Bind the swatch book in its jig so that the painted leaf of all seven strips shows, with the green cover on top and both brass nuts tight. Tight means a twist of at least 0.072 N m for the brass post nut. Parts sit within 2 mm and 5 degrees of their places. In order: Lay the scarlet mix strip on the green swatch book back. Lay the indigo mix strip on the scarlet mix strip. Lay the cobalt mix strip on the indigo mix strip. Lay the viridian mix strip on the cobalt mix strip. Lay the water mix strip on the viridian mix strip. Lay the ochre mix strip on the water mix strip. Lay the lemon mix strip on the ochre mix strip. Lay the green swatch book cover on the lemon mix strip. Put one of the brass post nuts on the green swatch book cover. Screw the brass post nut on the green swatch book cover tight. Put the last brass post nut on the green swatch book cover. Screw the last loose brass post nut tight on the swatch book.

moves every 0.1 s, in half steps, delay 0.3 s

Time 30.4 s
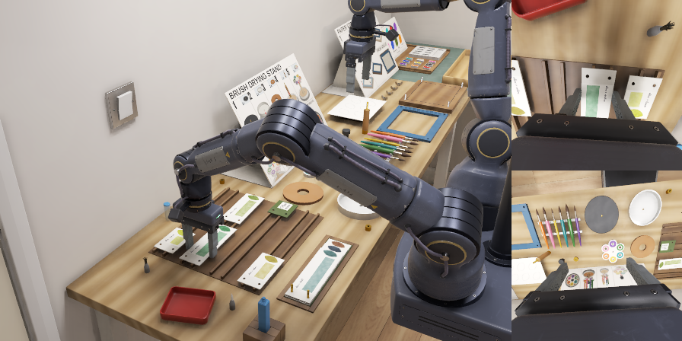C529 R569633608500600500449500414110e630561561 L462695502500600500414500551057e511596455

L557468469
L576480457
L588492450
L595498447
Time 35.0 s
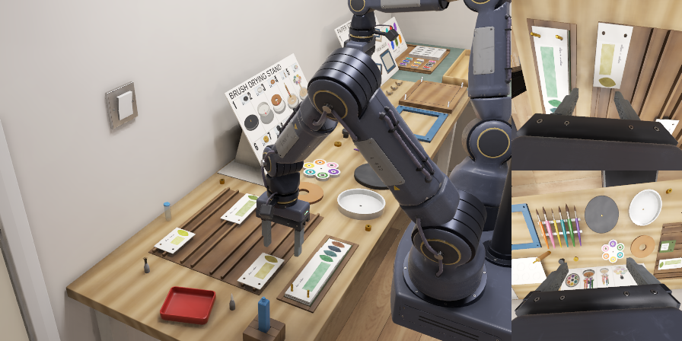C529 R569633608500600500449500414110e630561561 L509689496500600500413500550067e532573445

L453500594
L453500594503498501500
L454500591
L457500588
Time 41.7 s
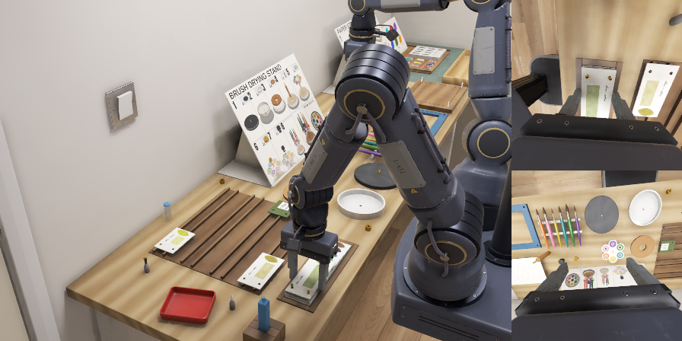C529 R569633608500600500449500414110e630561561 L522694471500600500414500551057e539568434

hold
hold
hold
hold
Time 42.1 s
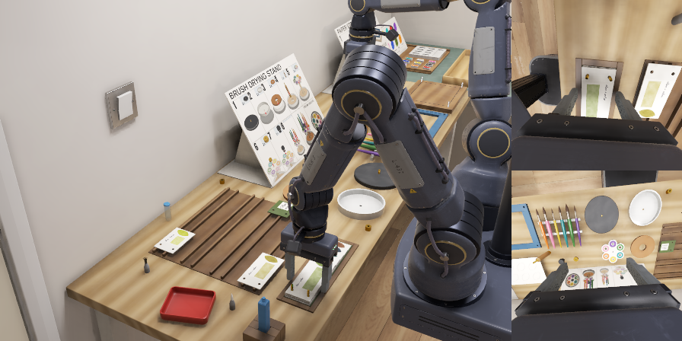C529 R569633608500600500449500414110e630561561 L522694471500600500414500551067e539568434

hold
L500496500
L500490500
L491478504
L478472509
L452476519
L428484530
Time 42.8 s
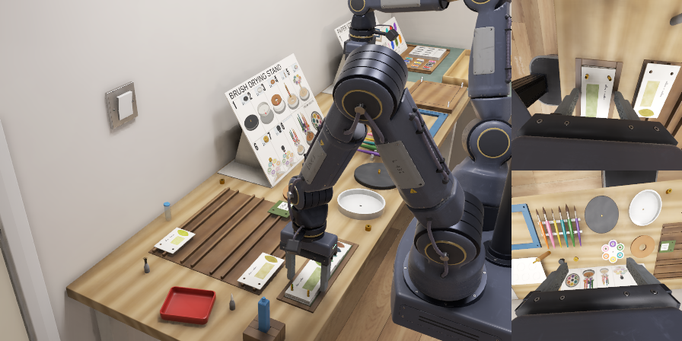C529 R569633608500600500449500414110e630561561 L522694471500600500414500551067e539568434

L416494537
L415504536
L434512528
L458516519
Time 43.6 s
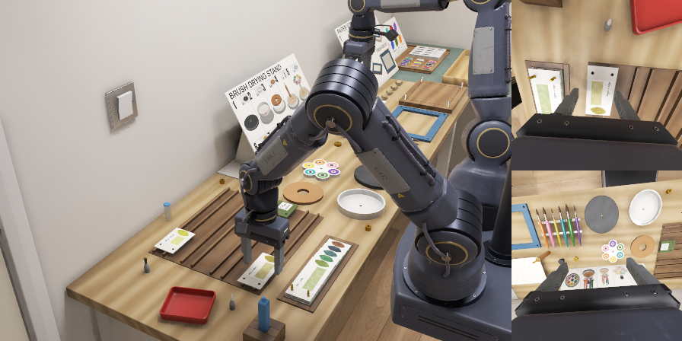C529 R569633608500600500449500414110e630561561 L498691481500600500414500551067e529575438

hold
L501500497
L501504497
L504510499
L504514499
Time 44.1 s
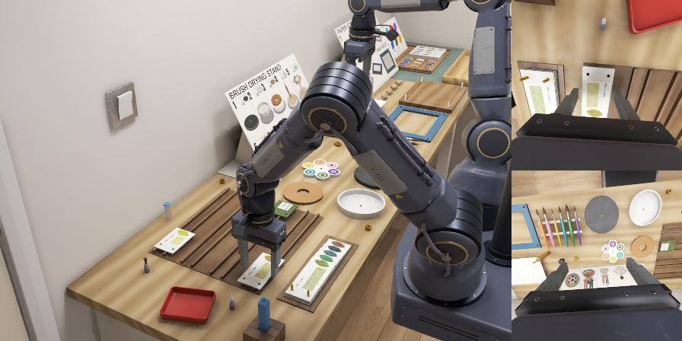C529 R569633608500600500449500414110e630561561 L497693482500600500414500551067e528576439

L502512499
L502508499
hold
hold
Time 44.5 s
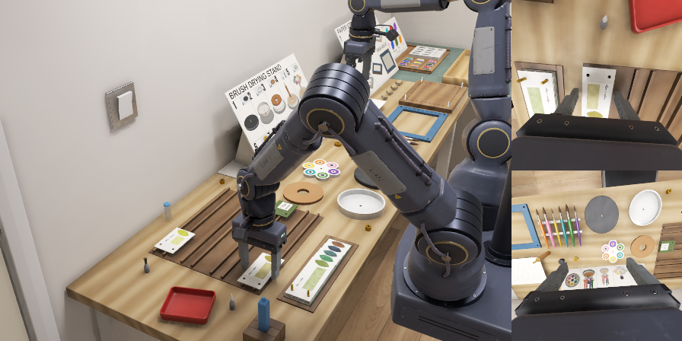C529 R569633608500600500449500414110e630561561 L497695481500600500414500551067e527577439

L500498500500500500460
L500498500500500500460
L502498499500500500460
hold
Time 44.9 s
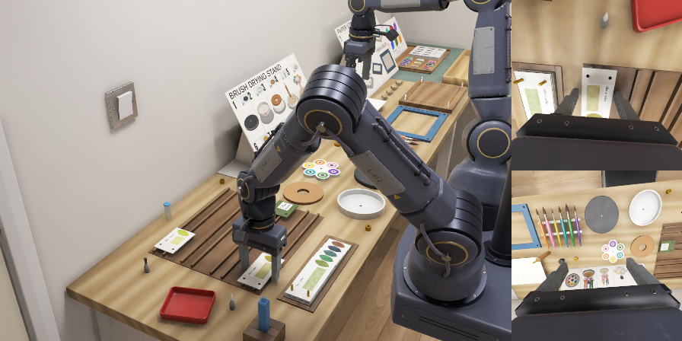C529 R569633608500600500449500414110e630561561 L497696481500600500414500551067e526577440

L501500497500500500460
L501500497500500500490
L502498499500500500490
L502496499500500500490
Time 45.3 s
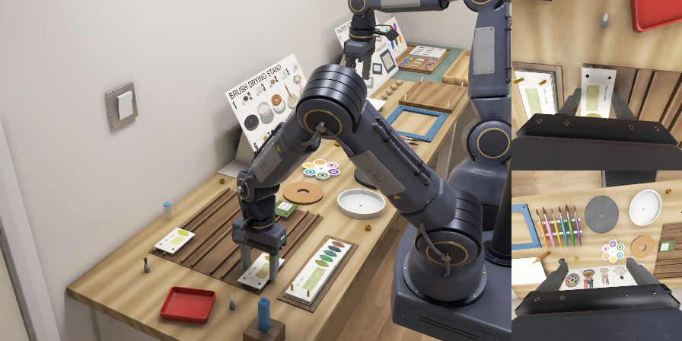C529 R569633608500600500449500414110e630561561 L497696481500600500414500551057e526577440

L502490499
L509474496
L520462490
L546462480
L572472470
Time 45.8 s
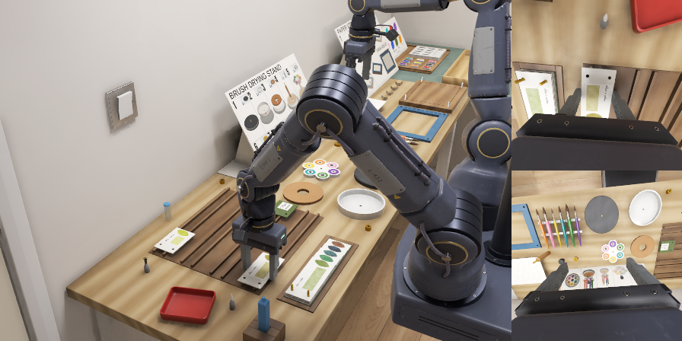C529 R569633608500600500449500414110e630561561 L497695481500600500414500551057e527577440

L584486463
L585496460
L571502468
L551506478
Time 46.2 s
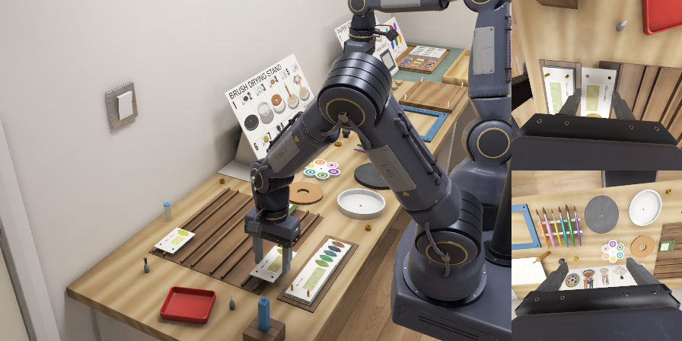C529 R569633608500600500449500414110e630561561 L508688477500600500414500551057e538569433

L529508486
L513506495
L504502499
hold
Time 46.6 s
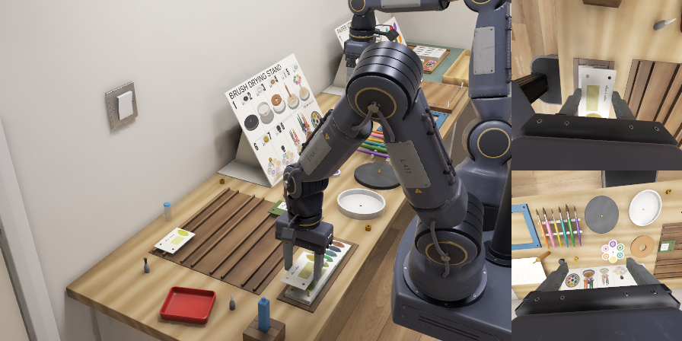C529 R569633608500600500449500414110e630561561 L521688471500600500414500551057e544566431

hold
L502500499
L502502499
L502506499
L500508500
L502508499
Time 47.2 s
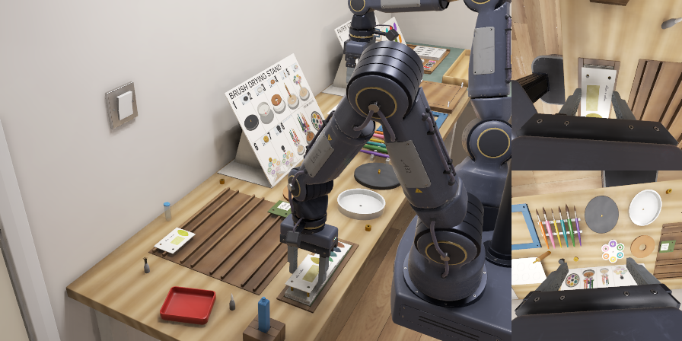C529 R569633608500600500449500414110e630561561 L522689471500600500414500551057e543566431

L502508499
L502510499
L500512500
L502512499
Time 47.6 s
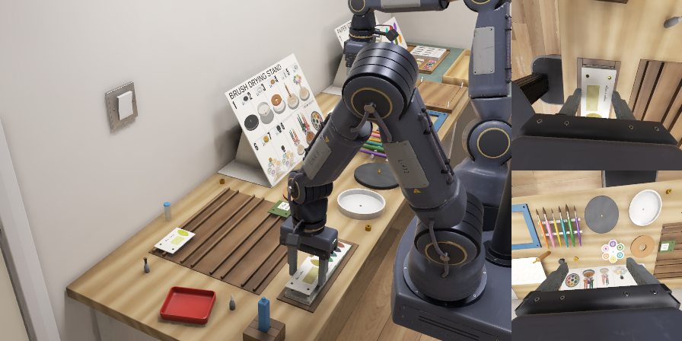C529 R569633608500600500449500414110e630561561 L522691471500600500414500551057e542567432

L501508497501500502514
L501502497501500502510
hold
hold
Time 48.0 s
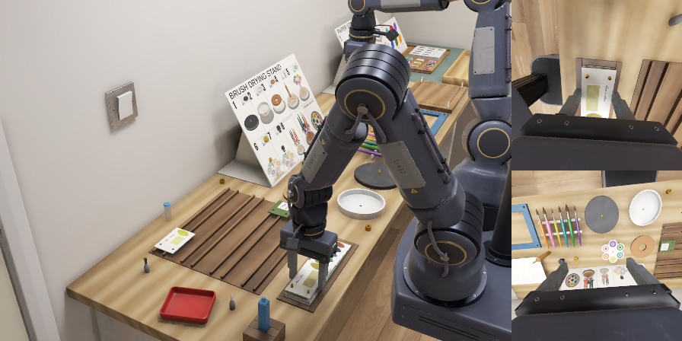C529 R569633608500600500449500414110e630561561 L522694471500600500414500551057e539568434

hold
hold
L500496500
L500490500
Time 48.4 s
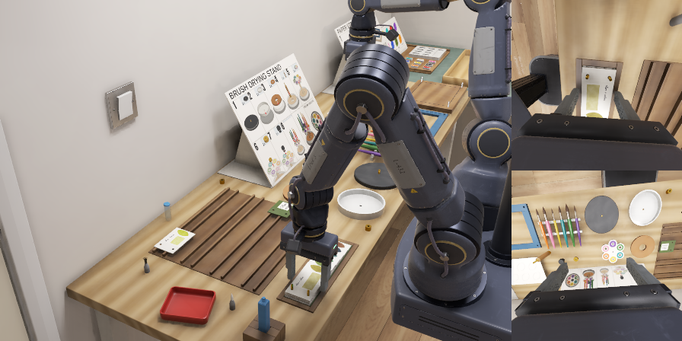C529 R569633608500600500449500414110e630561561 L522694471500600500414500551067e540568434

L491480506
L479472513
L455474526
L430482540
L415494551
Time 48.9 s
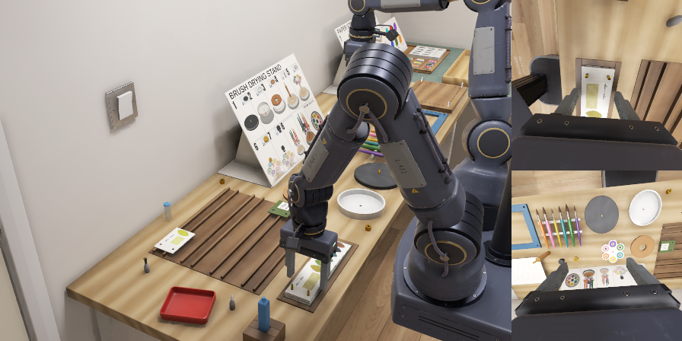C529 R569633608500600500449500414110e630561561 L521692471500600500414500551067e541567433

L407498554
L406500556
L405500554
L405500554
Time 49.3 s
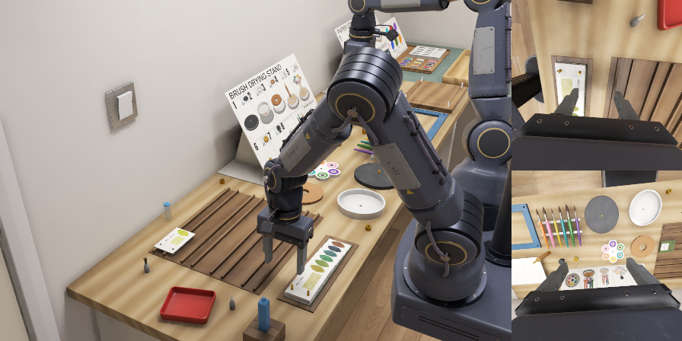C529 R569633608500600500449500414110e630561561 L508688479500600500414500551067e536570435

L403500555
L404500557
L404500557
L406500556
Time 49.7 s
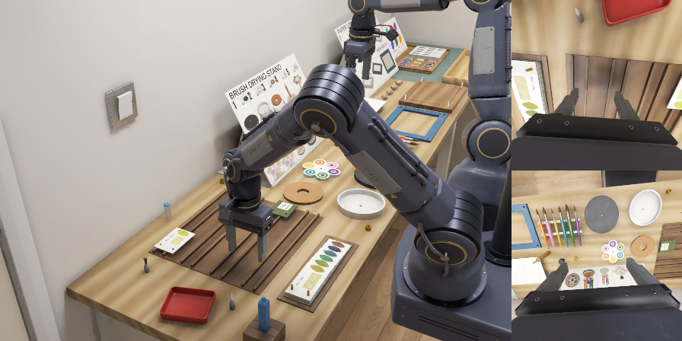C529 R569633608500600500449500414110e630561561 L487688491500600500414500551067e524579443

L405500554
L407502554
L414504549
L437510536
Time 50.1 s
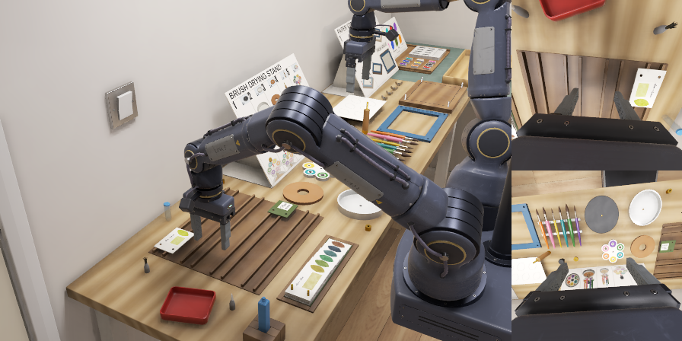C529 R569633608500600500449500414110e630561561 L466689502500600500414500551067e514591453

L459516522
L478514511501500502500
L493508503
hold
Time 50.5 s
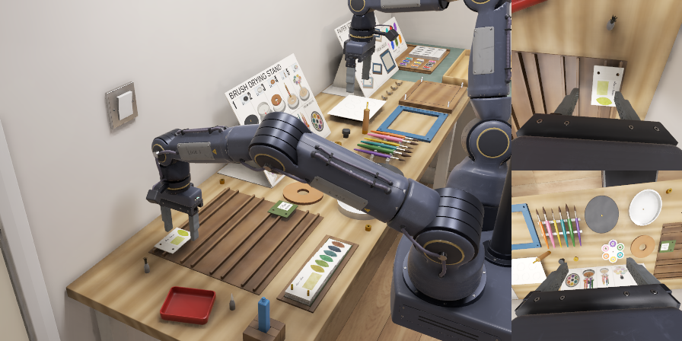C529 R569633609500600500449500414110e630561561 L449690512501600500414501551067e507608465

hold
hold
L501502497
L501504497
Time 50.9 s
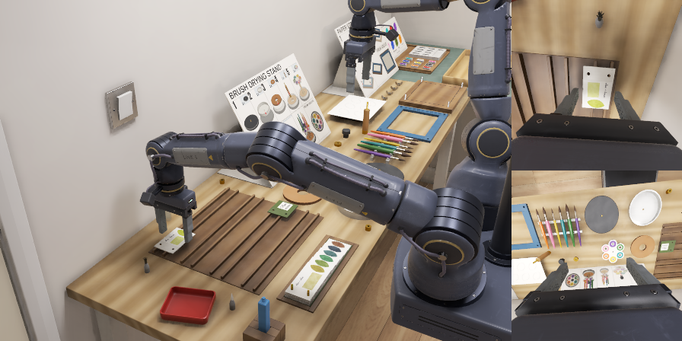C529 R569633608500600500449500414110e631561561 L446692514500600500414500551067e506612468

L501510497
L502514499
L502512499
L502506499
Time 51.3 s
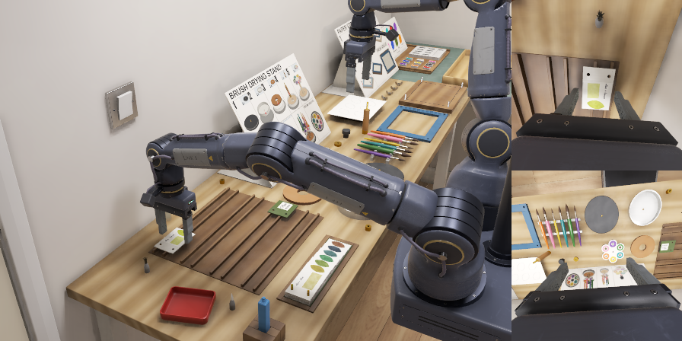C529 R569633608500600500449500414110e630561561 L446694514500600500414500551067e506613468

hold
hold
L501498497500502500460
L501498497500502500460
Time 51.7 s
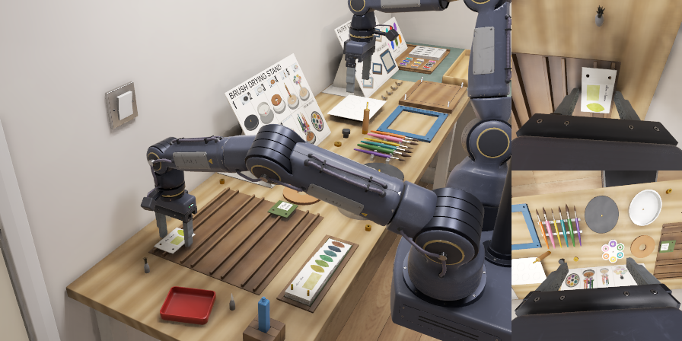C529 R569633608500600500449500414110e630561561 L446696514500600500414500551067e506614468

L502498499500500500460
L502498499
hold
L501498497500500500490
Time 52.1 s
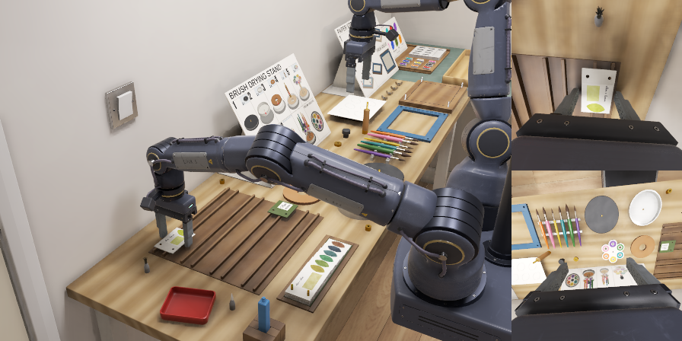C529 R569633608500600500449500414110e630561561 L446696514500600500415500552067e506614468

L502498499500500500490
L502496499500500500490
L504490499
L509474494
L519462488
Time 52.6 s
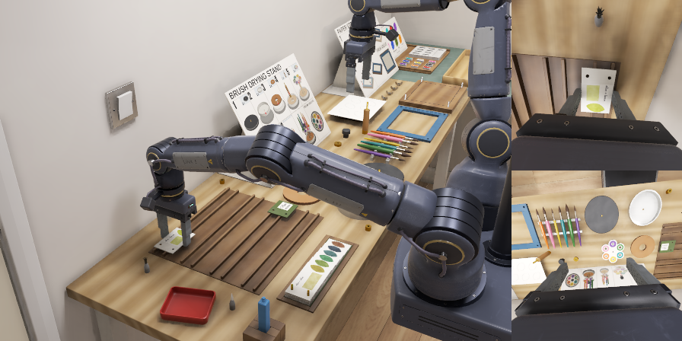C529 R569633608500600500449500414110e630561561 L446696514500600500414500552057e506614468

L544462474
L570470460
L586482447e529418433
L594494444e533428436
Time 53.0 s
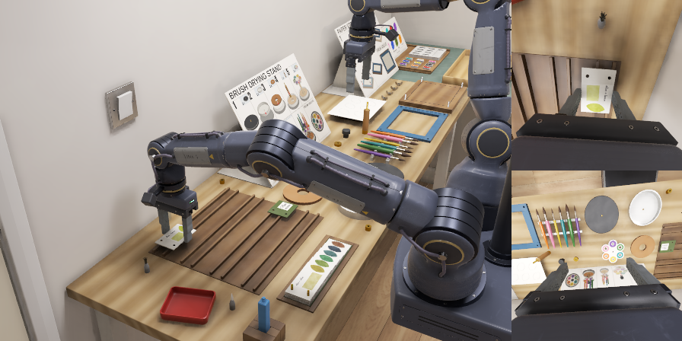C529 R569633608500600500449500414110e630561561 L447691513500600500414500552057e507610466

L598498444e537436442
L600498442
L601498441
L600498442
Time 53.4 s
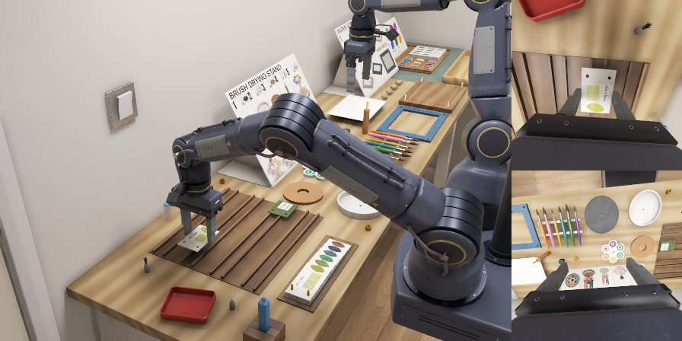C529 R569633608500600500449500414110e630561561 L464687503499600500414499552057e513592453

L598500442
L598500442
L600498442
L598498444
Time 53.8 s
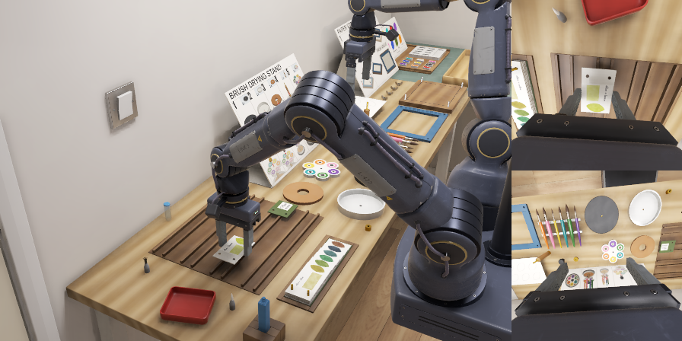C529 R569633608500600500449500414110e630561561 L485687491499600500414499552057e523580443

L591500447
L584500452500498500500
L566502461
L547506473
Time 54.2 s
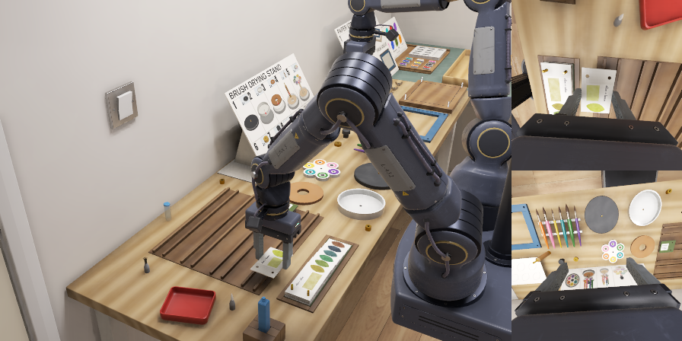C529 R569633608500600500449500414110e630561561 L507687479500600500414500552057e535571435

L526508483
L510506494
hold
L502500499
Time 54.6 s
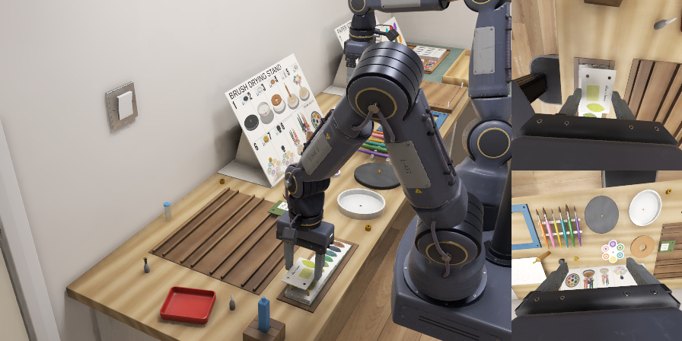C529 R569633608500600500449500414110e630561561 L522688471499600500414499551057e544566430

hold
hold
hold
L500500500
L500502500
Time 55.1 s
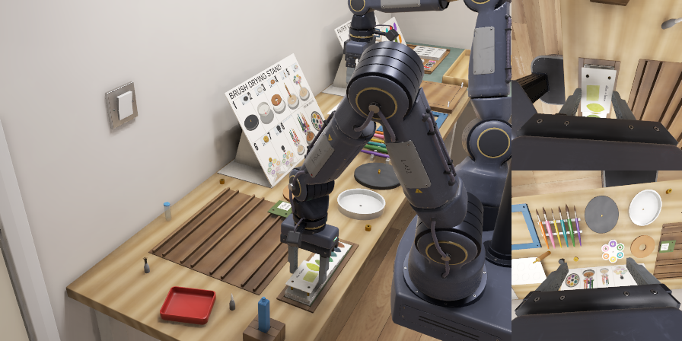C529 R569633608500600500449500414110e630561561 L522689471500600500414500551057e544566431

L502504499500502500500
L502506499
L502508499500500500500
L502508499
L501512497
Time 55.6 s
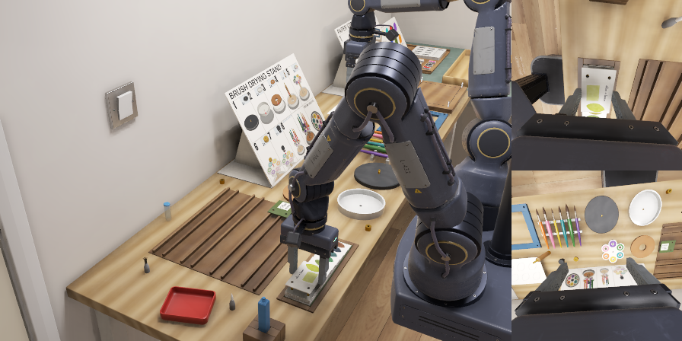C529 R569633608500600500449500414110e630561561 L522690471500600500414500552057e543567431

L501514497500500500514
L502510499500500500510
hold
hold
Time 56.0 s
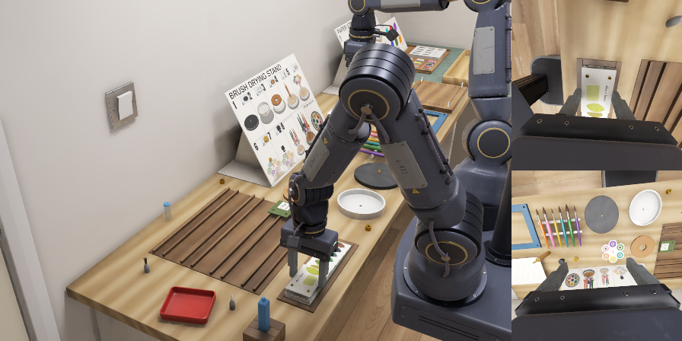C529 R569633608500600500449500414110e630561561 L522692471500600500414500551057e541567432

hold
hold
hold
hold
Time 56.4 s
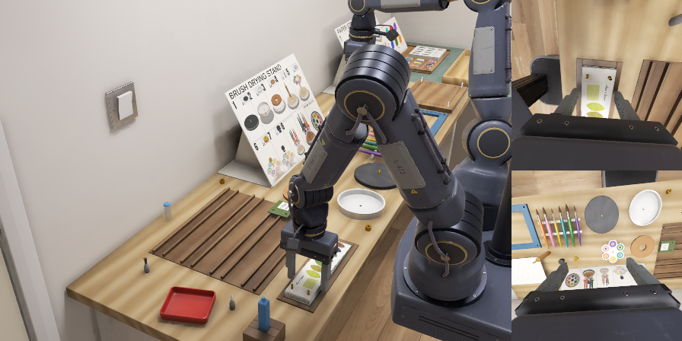C529 R569633608500600500449500414110e630561561 L522693471500600500414500551067e540568433

L500496500
L501490502
L500480511
L499472524
L495476553
L494484582
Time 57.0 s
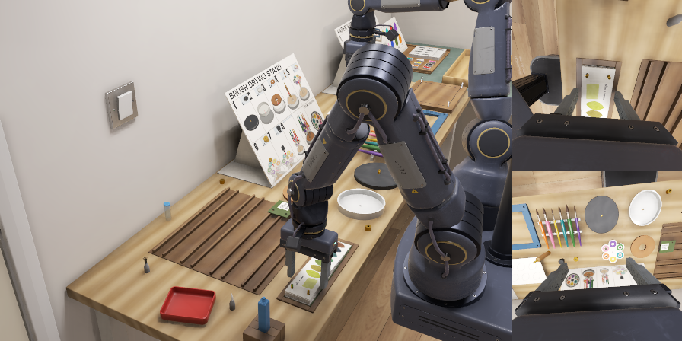C529 R569633608500600500449500414110e630561561 L522691472500600500414500551067e541567432

L493494602
L491500609
L492502611
L490500611
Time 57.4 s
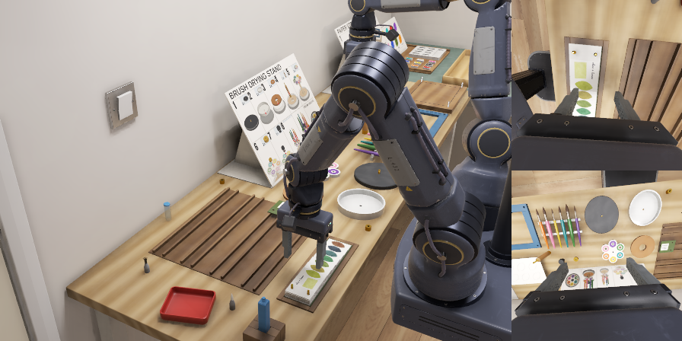C529 R569633608500600500449500414110e630561561 L521688484500600500414500551067e539568436

L491500609
L490502611
L489502609
L491502609
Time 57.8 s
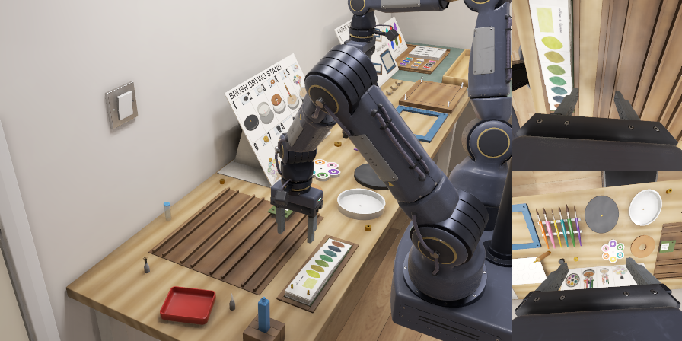C529 R569633608500600500449500414110e630561561 L518688511500600499414500551067e530575456

L492502606
L492504594
L494510571
L496516549
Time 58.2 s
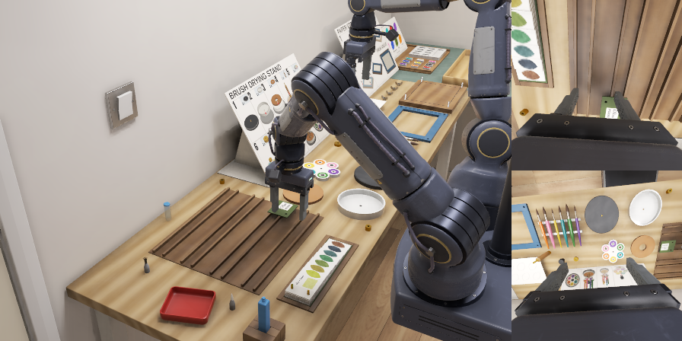C529 R569633609500600500449500414110e630561561 L515689535500600499414501551067e526583473

L499516524
L498510505
hold
hold
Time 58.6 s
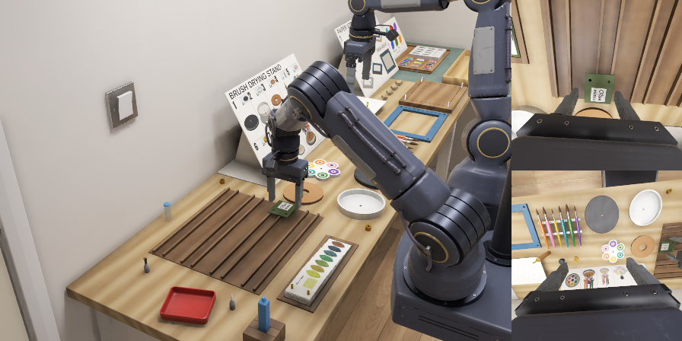C529 R569633609500600500449500414110e630561561 L514692547500600499414500551067e526590482

hold
hold
L501502497
L501504497
L501510497
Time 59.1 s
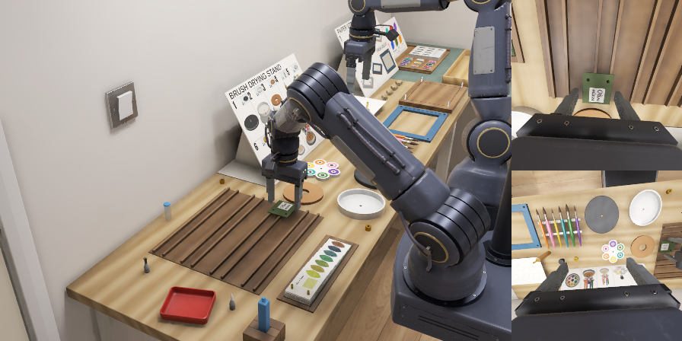C529 R569633609500600500449500414110e630561561 L514692547500600500414500551067e526590482

L499514498
L499512498
L500506500
L502502499
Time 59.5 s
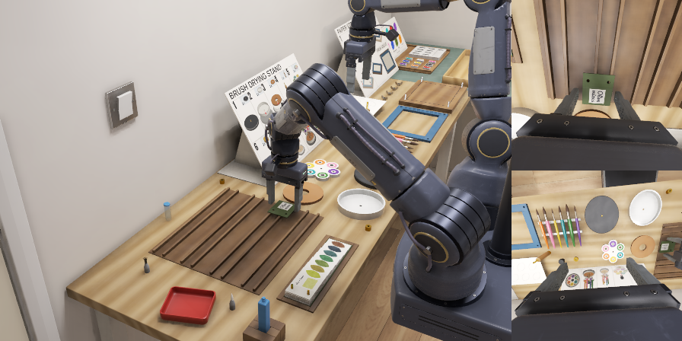C529 R569633609500600500449500414110e630561561 L514694547500600500414500551067e525591483

hold
L501498497500500500460
L501498497500500500460
L501498497500500500460
L501498497500500500460
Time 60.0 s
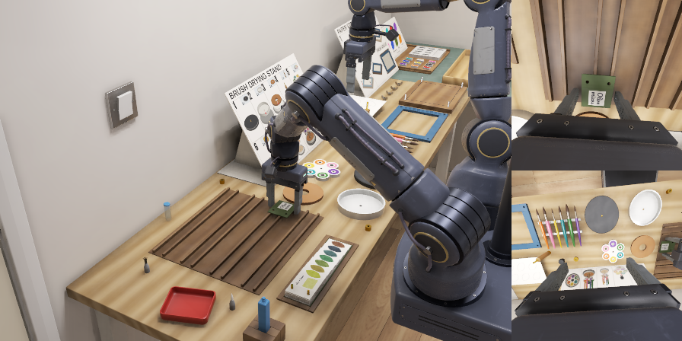C529 R569633609500600500449500414110e630561561 L514696547500600500414500551067e525592484

L501498497500500500490
L501496497502500499490
L501492497502500499490
L502478493
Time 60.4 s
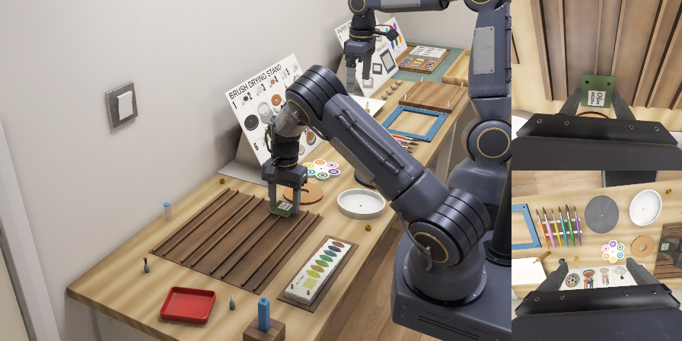C529 R569633609500600500449500414110e630561561 L514696547500600500414500551057e525592484

L502466484
L504464460
L506470433
L507480414
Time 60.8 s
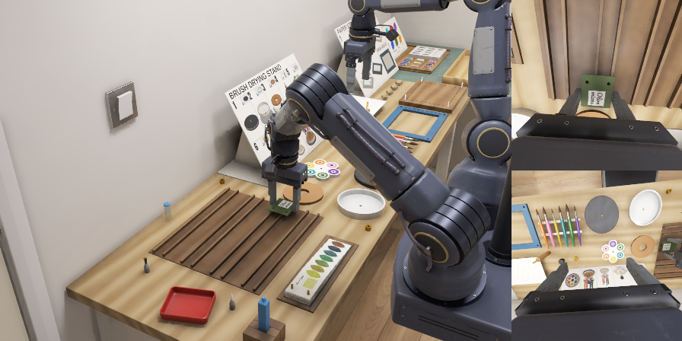C529 R569633609500600500449500414110e630561561 L514693546500600500414500551057e525590482

L508492400
L510498393
L509498391498500501500
L508498394
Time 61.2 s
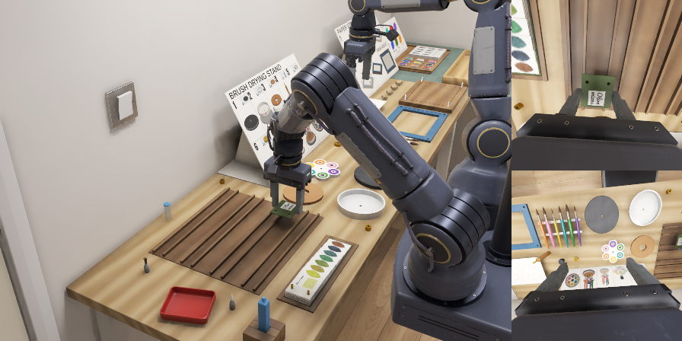C529 R569633609500600500449500414110e630561561 L515687531500600501414500551057e527582472

L509500391
L509500391
L508498396
L510498393
